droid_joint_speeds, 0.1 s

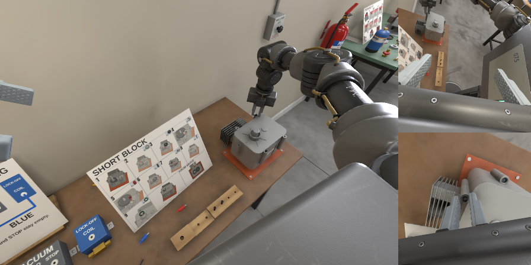R joints 76 45 -97 40 -72 6 -47, 565 -569 172, 0 0 -100, -73 -69 0, 18. L joints 96 39 -38 132 -65 34 -46, 332 69 664, -13 -81 -56, -96 -3 26, 110. Torso joints 913. Base. Camera 119 -36 805, 57 -30 -77, -47 -88 0

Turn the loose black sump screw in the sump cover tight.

[0.18, 0.07, -0.52, 0.30, 0.27, 0.27, -1.92, 0.84, 0.00, 0.00, 0.00, 0.00, 0.00, 0.00, 0.00, 0.00, 0.000, 0.000, 0.000, 0.00]
